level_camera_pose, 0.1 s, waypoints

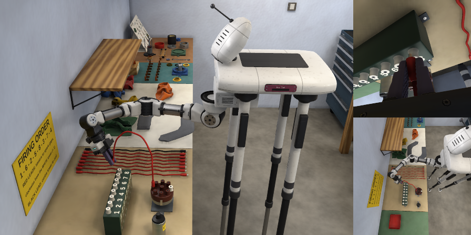R -306 1034 1416, 45 87 -20, 39 1 92, 13. Base. Camera 1202, 0 49 87, 100 0 0
R423758604545587480539501592013 B500500500

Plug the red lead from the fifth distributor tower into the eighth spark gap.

R430757602557579475538501592000
